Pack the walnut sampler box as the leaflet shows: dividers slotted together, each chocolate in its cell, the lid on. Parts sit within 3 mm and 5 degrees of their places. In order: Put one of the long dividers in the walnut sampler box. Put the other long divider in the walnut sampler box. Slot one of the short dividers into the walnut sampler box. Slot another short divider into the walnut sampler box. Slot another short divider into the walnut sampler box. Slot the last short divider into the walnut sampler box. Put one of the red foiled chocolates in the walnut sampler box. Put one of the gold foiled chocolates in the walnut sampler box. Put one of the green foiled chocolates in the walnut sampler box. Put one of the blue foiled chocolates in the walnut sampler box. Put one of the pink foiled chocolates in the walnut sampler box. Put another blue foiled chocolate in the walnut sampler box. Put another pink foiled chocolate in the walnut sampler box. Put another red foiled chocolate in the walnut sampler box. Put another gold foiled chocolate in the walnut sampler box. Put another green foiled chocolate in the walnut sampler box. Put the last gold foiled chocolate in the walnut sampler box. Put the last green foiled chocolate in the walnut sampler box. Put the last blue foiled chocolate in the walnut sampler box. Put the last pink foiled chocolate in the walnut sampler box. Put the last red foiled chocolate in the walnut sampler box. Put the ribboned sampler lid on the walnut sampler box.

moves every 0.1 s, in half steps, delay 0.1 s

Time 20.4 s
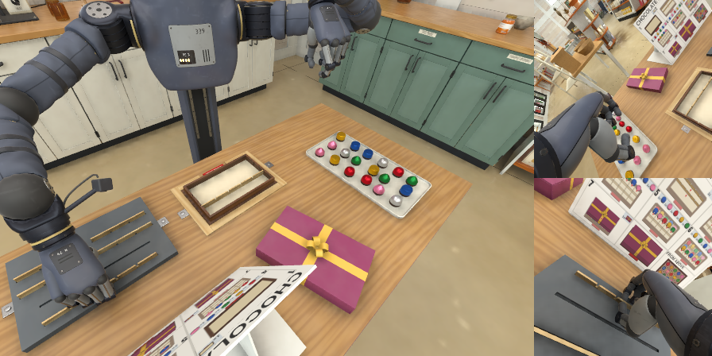C546 R429626299500600500566500425000t518538607i519553609m506544574r490540566l478539559e361578378 L533559400500600500467500594022t516479606i517427608m506456574r490460566l478461560e578545475

Rm500500497r500500497l501500497
Rt500504498i500497499m500500497
Rm500500497r500500497
Rm500500497r500500497l500500498
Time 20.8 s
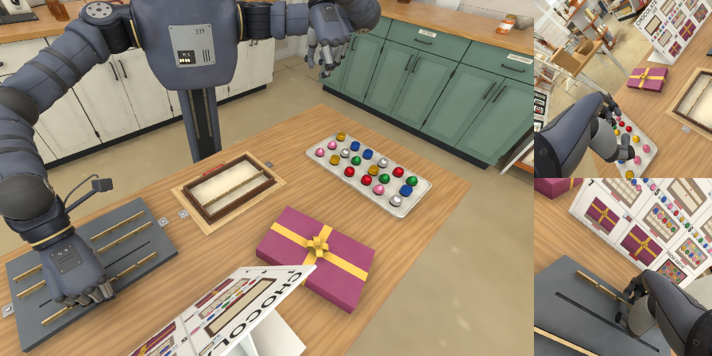C546 R428626299500600500566500425000t518538606i519553608m506544571r490540563l479539557e361578378 L533559400500600500467500594022t516479606i517427608m506456574r490460566l478461560e578545475

Rm500500497l500501498
Rm500500497r500501498l500501498
R500498500
R500492500
